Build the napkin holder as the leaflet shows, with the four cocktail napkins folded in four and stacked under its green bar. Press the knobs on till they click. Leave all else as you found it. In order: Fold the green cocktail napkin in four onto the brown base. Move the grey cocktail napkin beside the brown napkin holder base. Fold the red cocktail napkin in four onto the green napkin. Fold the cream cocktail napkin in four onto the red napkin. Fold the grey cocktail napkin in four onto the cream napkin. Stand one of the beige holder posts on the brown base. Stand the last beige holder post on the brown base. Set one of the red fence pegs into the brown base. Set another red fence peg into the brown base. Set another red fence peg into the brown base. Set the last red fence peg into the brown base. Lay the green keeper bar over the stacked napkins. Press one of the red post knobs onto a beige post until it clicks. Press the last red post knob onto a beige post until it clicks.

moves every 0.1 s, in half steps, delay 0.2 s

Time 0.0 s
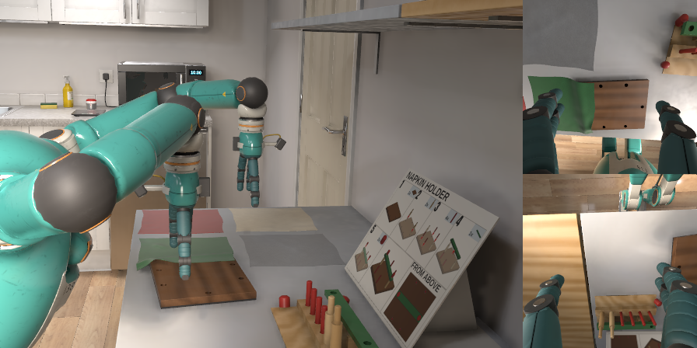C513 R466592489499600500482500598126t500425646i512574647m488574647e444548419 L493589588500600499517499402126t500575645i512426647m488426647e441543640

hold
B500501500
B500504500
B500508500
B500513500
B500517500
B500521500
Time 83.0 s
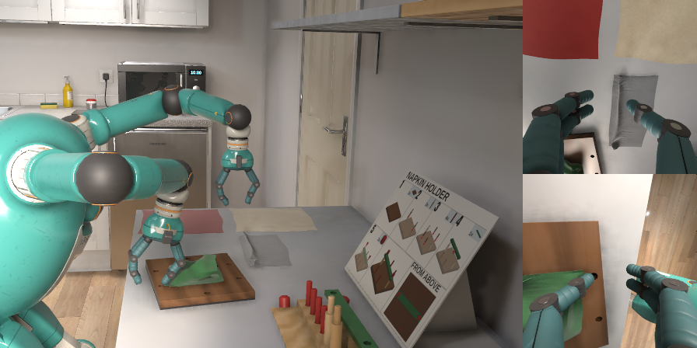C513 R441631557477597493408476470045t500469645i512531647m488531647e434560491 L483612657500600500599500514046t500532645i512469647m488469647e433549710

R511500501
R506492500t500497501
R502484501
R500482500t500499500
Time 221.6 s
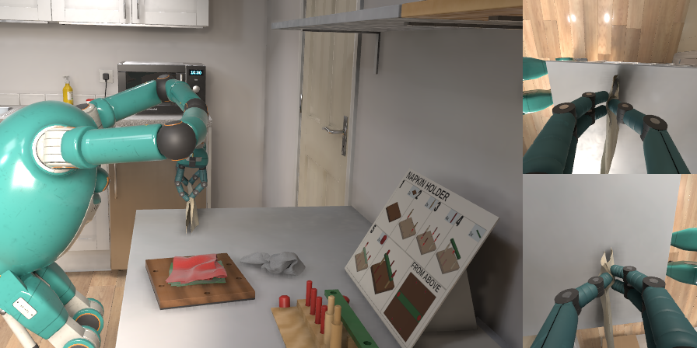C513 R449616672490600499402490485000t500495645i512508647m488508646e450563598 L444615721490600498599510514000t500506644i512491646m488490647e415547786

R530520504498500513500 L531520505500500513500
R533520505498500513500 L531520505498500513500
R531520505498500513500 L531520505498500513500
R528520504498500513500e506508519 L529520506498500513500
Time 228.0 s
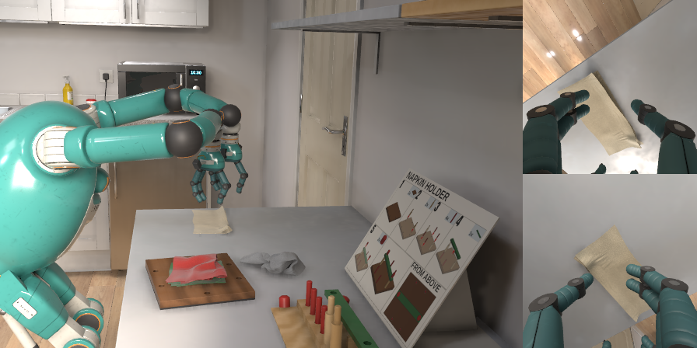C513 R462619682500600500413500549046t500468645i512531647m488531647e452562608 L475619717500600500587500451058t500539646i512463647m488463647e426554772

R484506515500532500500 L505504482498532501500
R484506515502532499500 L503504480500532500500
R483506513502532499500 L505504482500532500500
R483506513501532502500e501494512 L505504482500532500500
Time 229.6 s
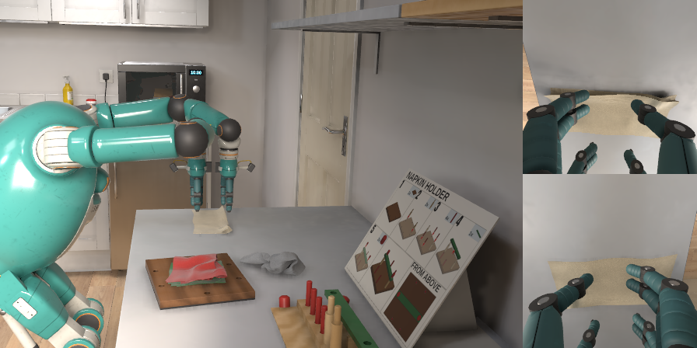C513 R451629696500600500488500599046t500468645i512531647m488531647e455566621 L475629700500600500512500401058t500539646i512463647m488463647e432561759

R499516502 L488528495
R499514502 L491526497
L495514497
hold
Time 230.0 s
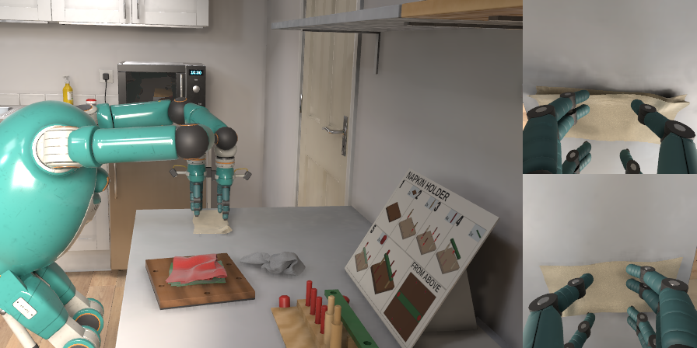C513 R451632697500600500488500599046t500468645i512531647m488531647e455567622 L473635698500600500513500401058t500539646i512463647m488463647e432564759

hold
L500504500
L500508500
L500508500
L500508500
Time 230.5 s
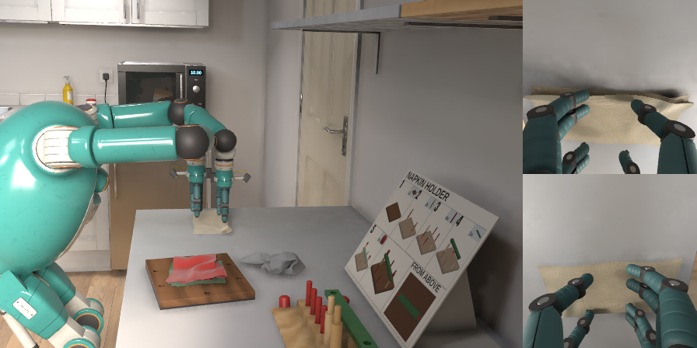C513 R451633697500600500488500599046t500468645i512531647m488531647e455567622 L472636698500600500513500401058t500539646i512463647m488463647e432564759

L500508500
L500506500
L500504500t500499500
L500506500
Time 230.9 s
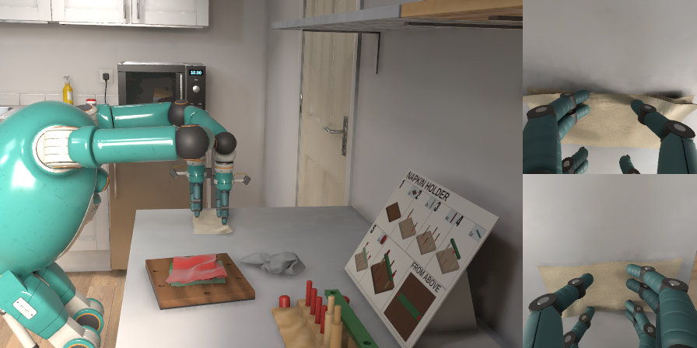C513 R451633697500600500488500599046t500468645i512531647m488531647e455567622 L472637698500600500513500401058t500539646i512463647m488463647e432565759

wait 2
Lt500495500i500505500m500505500
hold
L501504502t500495500i500505500m500505500
Lt500495500i500505500m500505500
Lt500495500i500506500m500505500
Lt500495500i500506500m500506500
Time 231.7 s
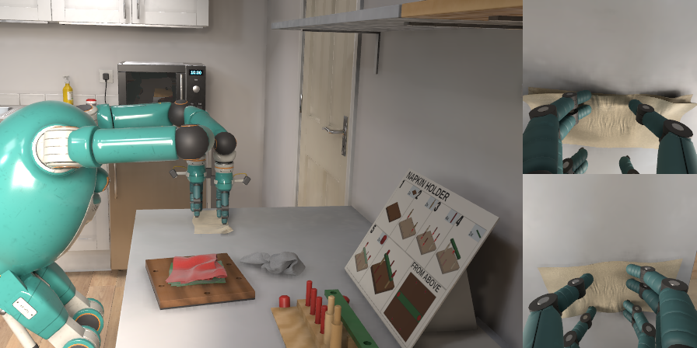C513 R451633697500600500488500599046t500468645i512531647m488531647e455567622 L472637698500600500513500401051t500535646i512467647m488467647e432565759

Lt500494500i500506500m500506500
Lt500494500i500506500m500506500
Lt500494500i500506500m500506500
Lt500494500i500506500m500506500
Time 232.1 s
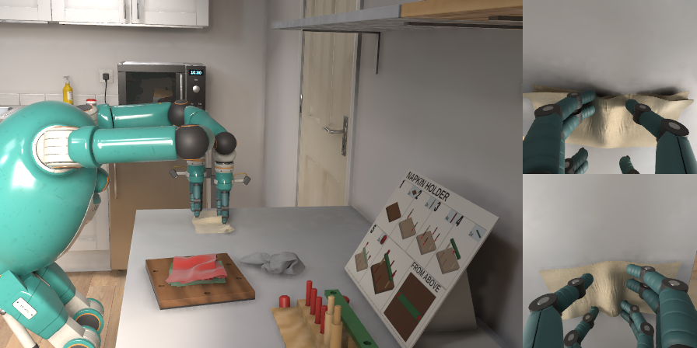C513 R451633697500600500488500599046t500468645i512531647m488531647e455567622 L472637698500600500513500401039t500529646i512474647m488473647e432565759

Lt500494500i500506500m500506500
Lt500494500i500506500m500506500
Lt500494500i500506500m500506500
Lt500494500i500506500m500506500
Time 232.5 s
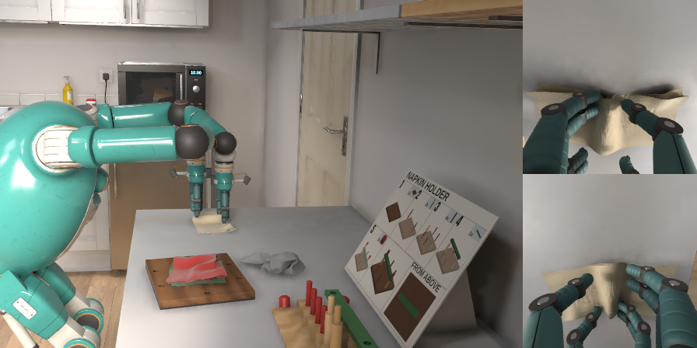C513 R451633697500600500488500599046t500468645i512531647m488531647e455567622 L472637698500600500513500401026t500523646i512480647m488479647e432565759

Lt500494500i500506500m500506500
Lt500494499i500506499m500507499
Lt500494499i500506499m500506499
Lt500494500i500506500m500506500
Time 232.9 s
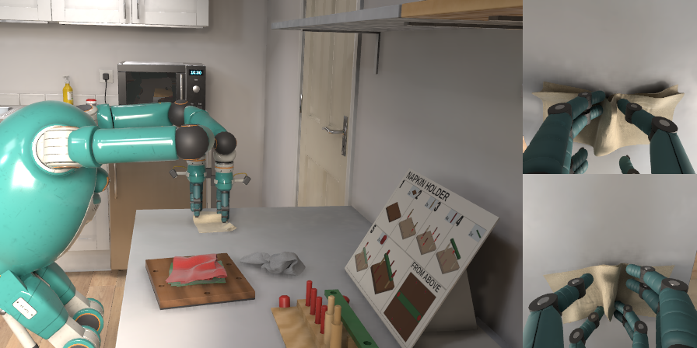C513 R451633697500600500488500599046t500468645i512531647m488531647e455567622 L472637698500600500513500401016t500518646i512486647m488484647e432565759

Li500505500m500505500
Lt500500499i500505500m500506500
Lt500500499i500507499m500507499
Li500507499m500508499
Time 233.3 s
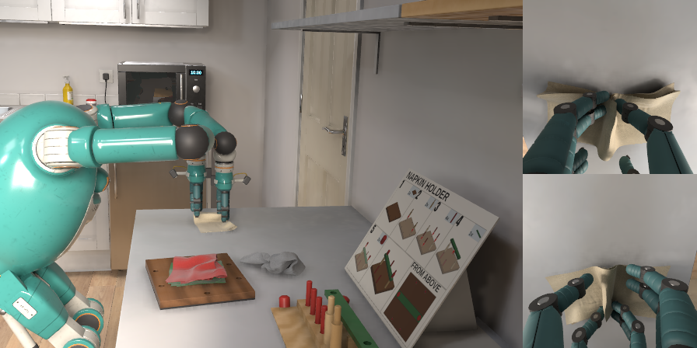C513 R451633697500600500488500599046t500468645i512531647m488531647e455567622 L472637698500600500513500401006t500514646i512492647m488489648e432565759

Lt500499500i500506499m500507499
Li500502499m500503499
R502502499t500503500i500497500m500497500 Lt500492497i500506497m500506497
R506502498i500497499m500497499 L499504498500500506500t500486495i500510495m500511495
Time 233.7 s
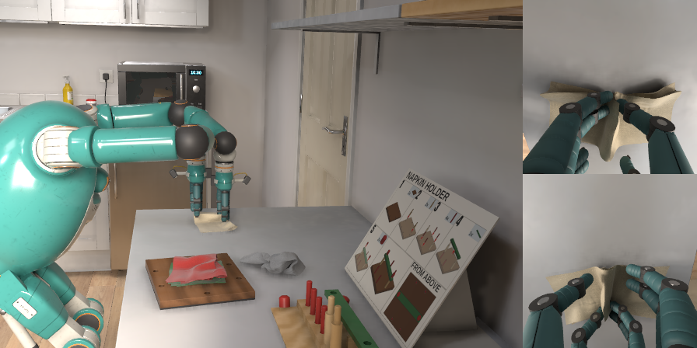C513 R451633697500600500488500599046t500468645i512531647m488531647e455567622 L472637698500600500513500401004t500516646i512496647m488494648e432565759

R510502497i500498500m500498500 L500502500499500511500t500483493i500513494m500514494
R512502499t500505499i500496499m500496499 L502500499498500513500
R512502499t500500501i500500501m500500501 L502500499498500515500m500512494
R515504500t500499500 L502498501499500517500
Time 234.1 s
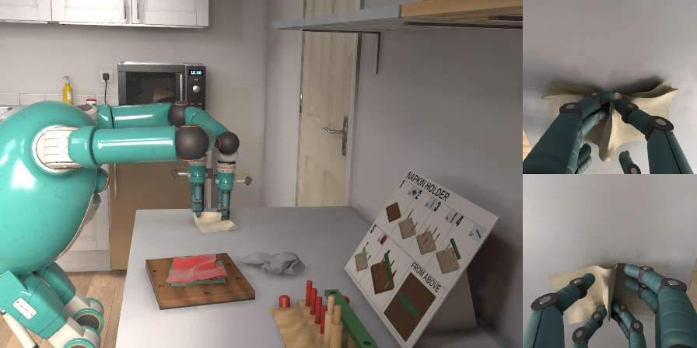C513 R453633696500600500488500599039t500471645i512528646m488528646e455567621 L472637698494600499513500401001t500514645i512497647m488495647e433567757

R518508499i500501500m500501500 L502498501498500515500
R519508501 L502498501498500515500
R519508501 L502498499498500515500
R515508500 L500498500499500511500
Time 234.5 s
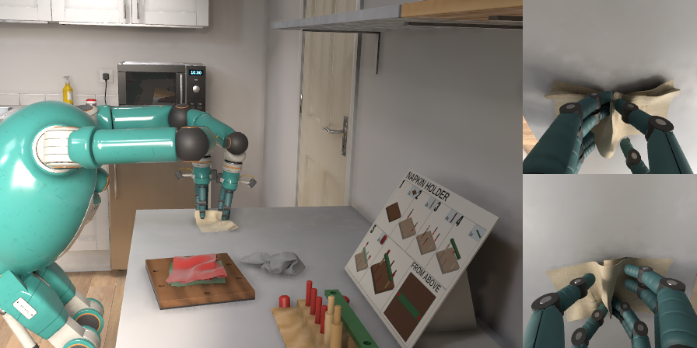C513 R456634696500600500488500599040t500471645i512528647m488528647e455568621 L473637698484599498513500401000t500514645i512497647m488496647e433568755

R510510499
R509508502
R509508502
R506506500
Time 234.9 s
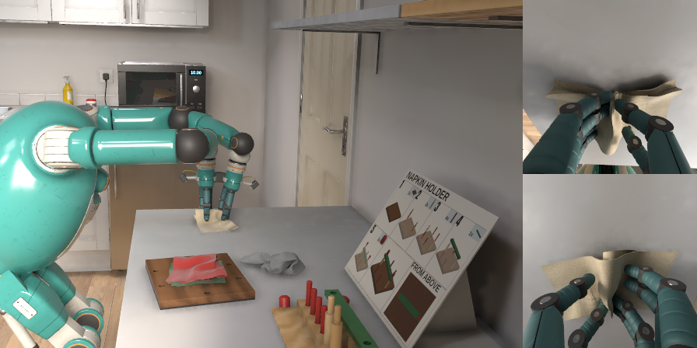C513 R459636696500600500488500599040t500470645i512528646m488528646e455569621 L473636698477597497513500401000t500514645i512497647m488496647e434570752

hold
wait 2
R500504500
R500508500
R500510500
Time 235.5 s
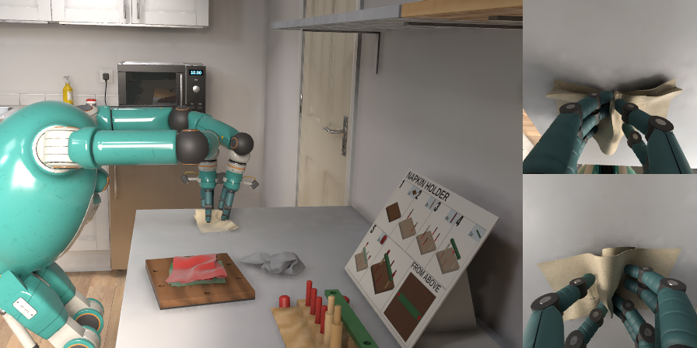C513 R460637696500600500488500599040t500470645i512528646m488528646e455570622 L473636698477597497513500401000t500514645i512497647m488496647e434570752

R500508500
hold
hold
hold
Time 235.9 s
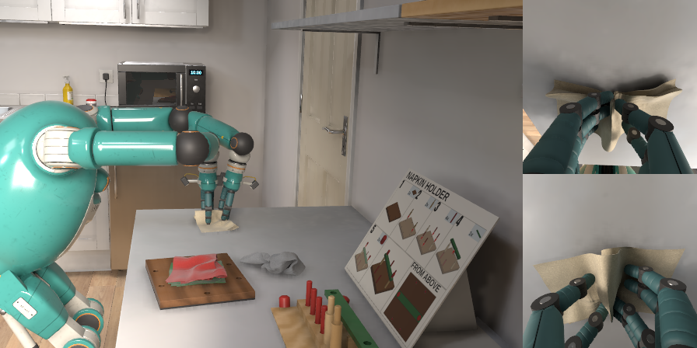C513 R460638696500600500488500599040t500470645i512528646m488528646e455571622 L473636698478597497513500401000t500514645i512497647m488496647e434570752

Rt500503501i500497501m500497501
Rt500504500i500496500m500496500
Rt500505500i500496500m500495500
Rt500505500i500495500m500495500
Rt500505500i500495500m500495500
Rt500505500m500495500
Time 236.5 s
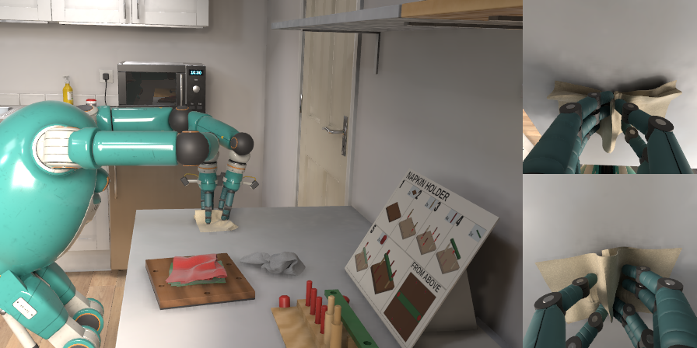C513 R460638696500600500488500599031t500475645i512524646m488523647e455571622 L473636698477597497513500401000t500514645i512497647m488496647e434570752

Rt500505500i500495500m500495500
Rt500505500i500496500m500495500
Rt500505500i500496500m500495500
Rt500505500i500496500m500495500
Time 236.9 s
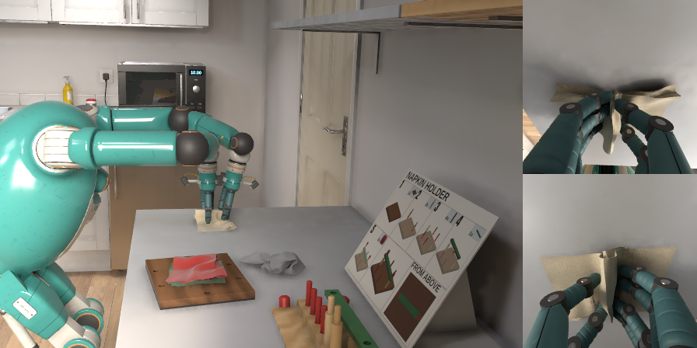C513 R460638696500600500488500599021t500480645i512519646m488519647e455571622 L473636698478597497513500401000t500514645i512497647m488496647e434570752

Rt500505500i500496500m500495500
Rt500505500i500496500m500495500
Rt500505500i500496500m500495500
Rt500505500i500496500m500495500
